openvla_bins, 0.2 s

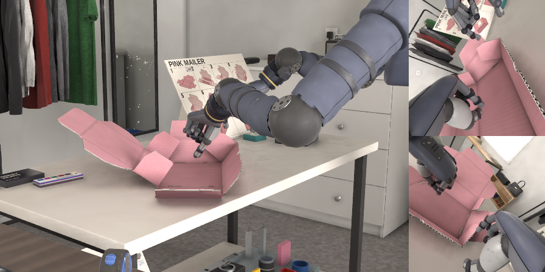R 97 -28 1624, -14 97 21, -99 -15 -1, 38, tips 15 10 124, 15 83 125, 6 43 75, -10 40 66, -21 39 59. L -16 42 1487, -36 89 29, 17 37 -91, 0, tips 11 -41 122, 21 -52 126, 6 -43 70, -10 -41 62, -22 -40 56. Base. Camera 413, 0 -98 -21

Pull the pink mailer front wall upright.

125 130 108 129 106 118 64 128 133 128 128 121 128 128 128 128 128 128 128 128 128 128 132 102 119 129 119 123 17 128 131 128 126 124 128 128 128 129 128 128 129 128 129 128 128 128 128
